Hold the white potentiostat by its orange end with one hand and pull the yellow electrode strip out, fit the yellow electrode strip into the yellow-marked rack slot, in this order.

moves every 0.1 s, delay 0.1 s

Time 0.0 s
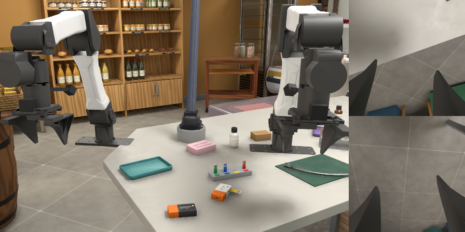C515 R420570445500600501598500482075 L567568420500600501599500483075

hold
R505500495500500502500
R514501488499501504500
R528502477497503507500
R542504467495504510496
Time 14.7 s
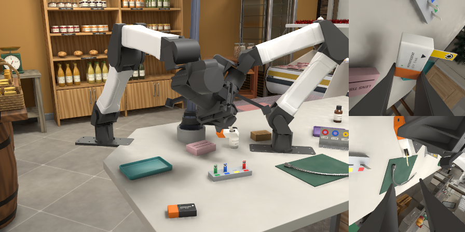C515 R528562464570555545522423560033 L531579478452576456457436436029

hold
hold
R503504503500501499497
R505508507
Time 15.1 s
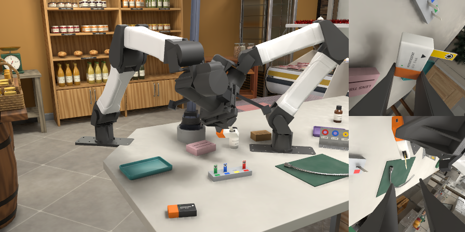C515 R529563464570554546520423560032 L531579478452576456457436436029

R508513511500502499500
R511516515500502499500
R512516514
R511513511500501500492
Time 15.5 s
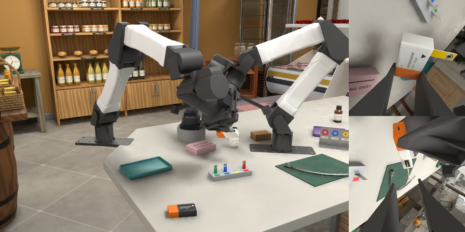C515 R532568469572553544520422560030 L531579478452576456457436436029

R509509507
R507506505
hold
hold
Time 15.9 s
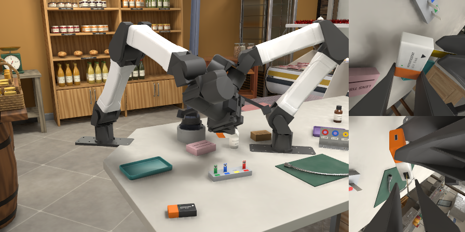C515 R535571471573553544520422560022 L531579478452576456457436436029

hold
R499500499
R499499498500500501478
hold
hold
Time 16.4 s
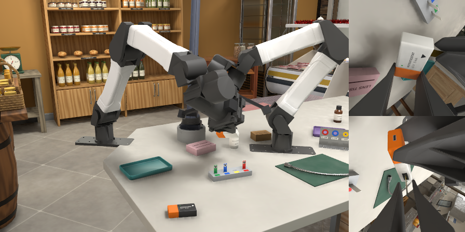C515 R535571471572553544521422560000 L531579478452576456457436436029

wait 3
R500501500499500500500 L500500500
R500500499499500499500 L502503503502500498500
R500500498 L505506505504500497500
R501499497498500499500 L507508507505500496500
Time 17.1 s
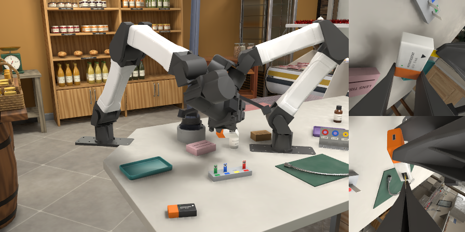C515 R535571471573553544521422560000 L531579478453576456456437436029

R500497495 L508509509507500496500
R499494493498500498500 L509510509507500496500
R498492492 L508509508506500496500
R497492493 L505505504
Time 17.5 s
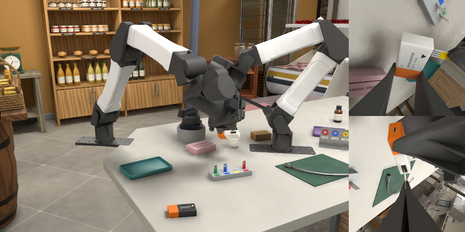C515 R535569469573552543519423561000 L533581480456581461453442433029

R497493494
hold
hold
hold
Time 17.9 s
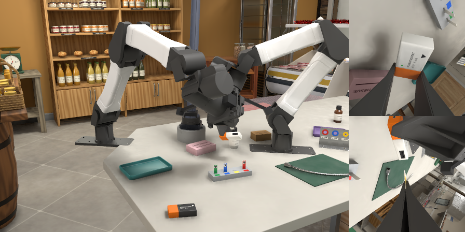C515 R534567468574552543519423561000 L534582481457582462453444432029

R492495495499500500500 L498500498503496501500
R481490490498500500500 L495499495505491501500
R463488489495499500500 L491497491507485502500
R448488492492498501500 L487495487510479503500
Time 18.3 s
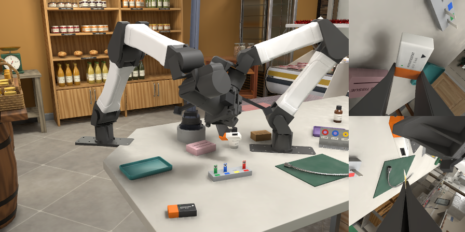C515 R530565465573553542520424562000 L533582480459583462458446427029

R438491499490497501500 L485495482511476504500
R434495507490497501500 L485495479511475504500
R434500516491497501500 L485497477511476504500
R436503524491496502500 L484499475511476504500
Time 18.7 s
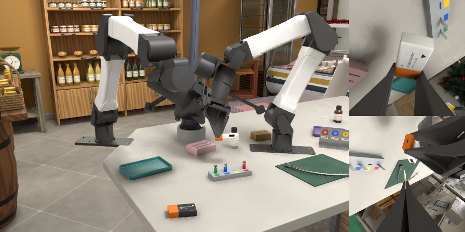C515 R507563465572559537518433572000 L528580473467587463486456411029

R440506531492495502500 L485501472510475504500
R445507534493494501500 L486502470510475505500
R456507532495495501500 L487503467510475506500
R470506525497496500500 L489503465510475506500
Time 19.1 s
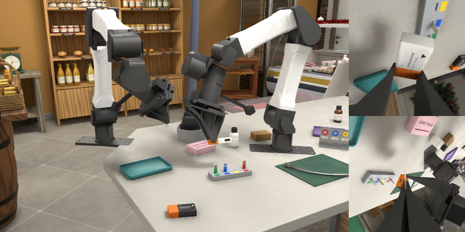C515 R485566475568564535514442580000 L523580463474590465517469407029

R483504515 L491505463509475506500
L493506461509475506500
L496508460509475506500
L497510458508476507500
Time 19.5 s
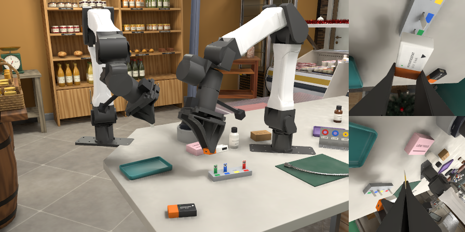C515 R480567480567565535512443581000 L520582449478592468549482415029

L499512458508477506500
L501512460507478506500
R500500501 L503513463506480506500
L505515468505483505500
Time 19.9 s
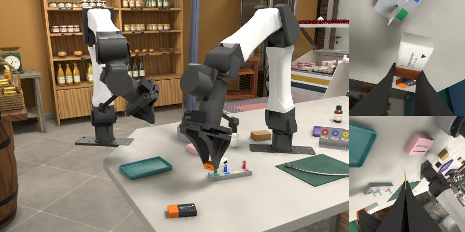C515 R480567480567565535512443581000 L520586436480594471570493429029

L505518473504486504500
L505520479504489503500
L503520487502493502500
L502519493501496502500
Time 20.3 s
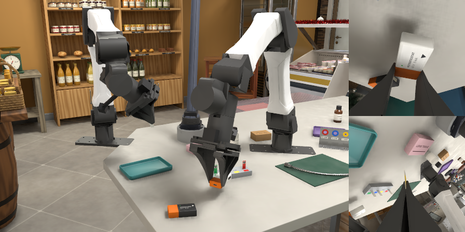C515 R480567480567565536512443581000 L523593425481594473583501445029

L500515497
L500511499
L500506500
L500503500500500500519
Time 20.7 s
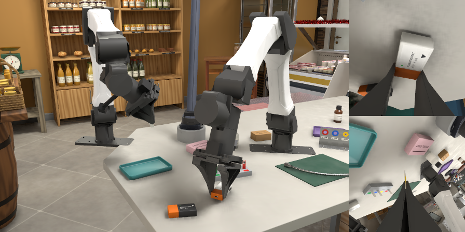C515 R480567480567565536512443581000 L523598424480594473585502447029

hold
hold
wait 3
R501500499499499501500 L500500500
R506500491497497502500 L500496500
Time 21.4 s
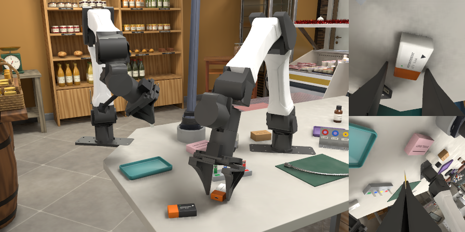C515 R480567480567565536512443581000 L523599424480594473585502447048

R513500481494493504500 L503492500
R526503469490489506500 L508485499
R539506461486485508500 L516480497
R548509460484484508500 L526477494
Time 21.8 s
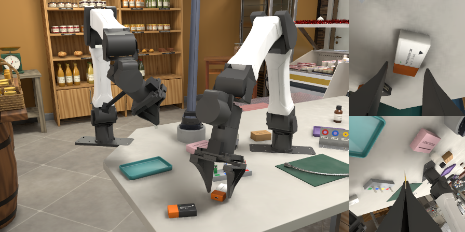C515 R486567472560572535506452587000 L525595424480594473585502447048

R553511463484483508500 L536476492
R558513470484484507500 L547477491
R561515475484485506500 L556477490
R558517482485487504500 L561479490500500501500
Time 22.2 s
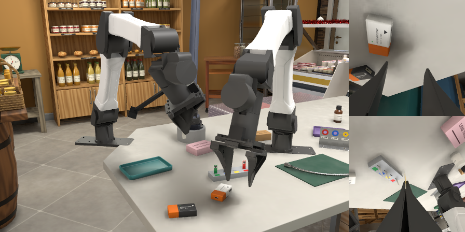C515 R504570460548582531492469595000 L537588421480594472585502447048

R553518487486489503500 L561481492499500501500
R546517493489491502500 L551486496
R540516497490492502500 L537490499
R531515499493494501500 L521495501
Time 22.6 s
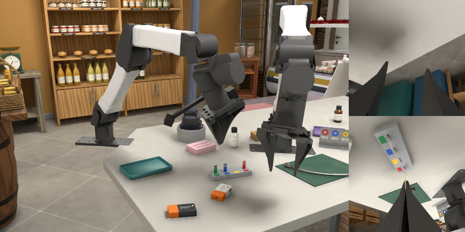C515 R525576455541589522479485597000 L559581418480594471585502447048

R523514500494496501500
R515513500 L502499500
R509511500498498501500
R505507500
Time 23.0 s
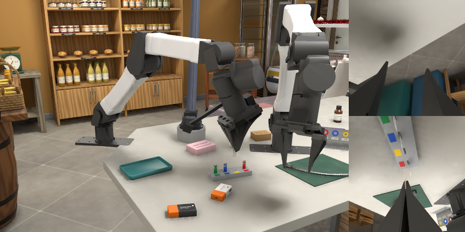C515 R534581455538591518473492596000 L564579419480594471585502447048

hold
hold
hold
R499507501
R498513503
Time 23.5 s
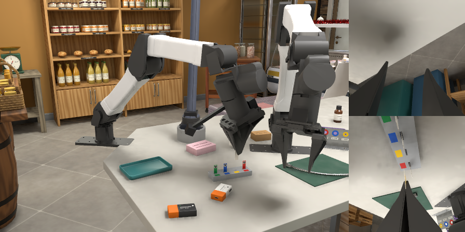C515 R535583455538591518472493596000 L564579418480594471585502447048

R497516504
R498514504500499500500
R499511502
R499508501
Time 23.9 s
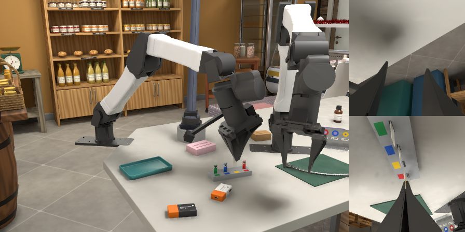C515 R534589457538591518472493596000 L564579418480594471585502447048

R500504500
hold
hold
R502500499500500500500
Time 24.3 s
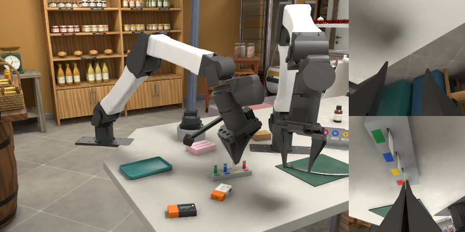C515 R534590457537591518472492596000 L564579418480594471585502447048

hold
hold
R501500500
hold
hold
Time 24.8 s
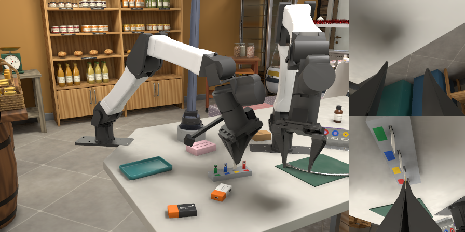C515 R535590456537591518472493596000 L564579418480594471585502447048

R500501501
hold
R500502501
hold
hold
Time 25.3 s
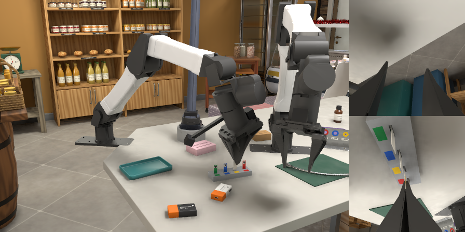C515 R535590457537591518472493596000 L564579418480594471585502447048

hold
R500503500
R500505500
R500505500
hold
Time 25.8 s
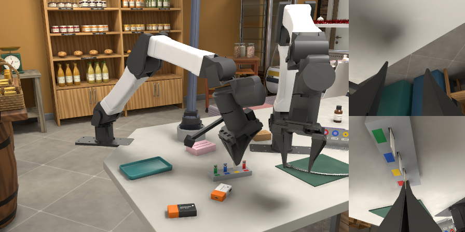C515 R535591457537591518472493596000 L564579418480594471585502447048

hold
hold
R501503500
R501505501
R500506500
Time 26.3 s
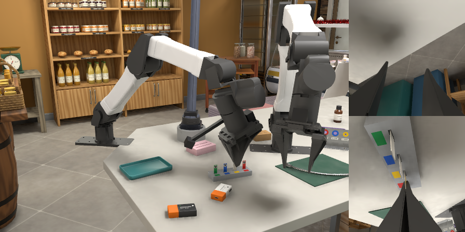C515 R535592457537591518472493596000 L564579418480594471585502447048

R500506500
hold
hold
R500501500500500500520
hold
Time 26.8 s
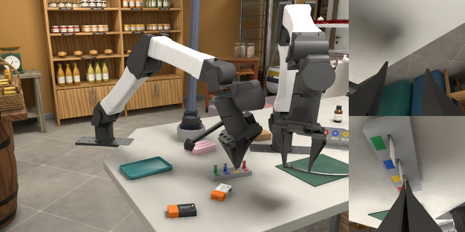C515 R535593457537591518472492596000 L564579418480594471585502447048

hold
hold
hold
hold
R501501500500500500504
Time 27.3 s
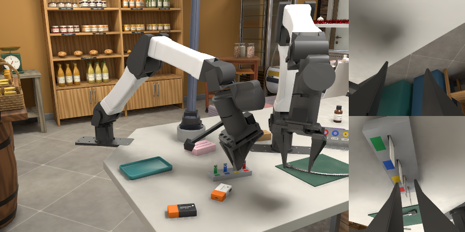C515 R535593457537591518472492596020 L564579418480594471585502447048

R500497500
R500492500500500500512
R499486500
R498479500500500500512
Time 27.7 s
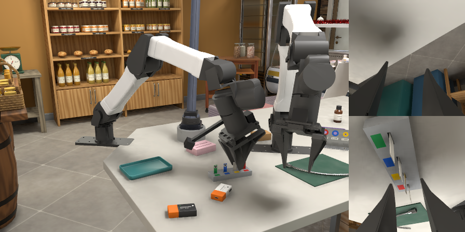C515 R534591456537591518472492596036 L564579418480594471585502447048

R497472500
R495467499500500499512
R495468499
R495473499499500499500
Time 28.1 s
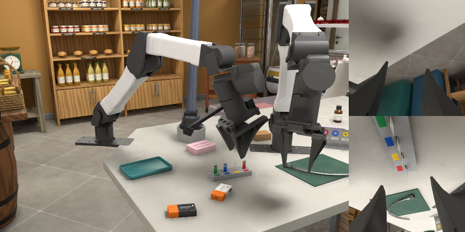C515 R533580456538591519472492596060 L564579418480594471585502447048

R496483499
R498492499
hold
hold
